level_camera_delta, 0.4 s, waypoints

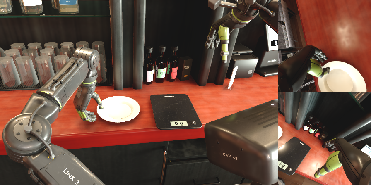R 264 262 659, 0 100 0, -14 0 99, 96, tips 15 -12 123, 21 106 124, 4 106 125, -13 107 122, -28 104 102. L -148 496 627, 48 84 25, 74 -54 40, 26, tips 15 -26 125, 21 -68 126, 4 -67 125, -12 -68 122, -27 -70 109. Camera 1628, 2 55 84, 100 -3 0

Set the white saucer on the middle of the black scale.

R500500500500500500500 L502507503t500500500i500500500m500500500r500500500l500500500
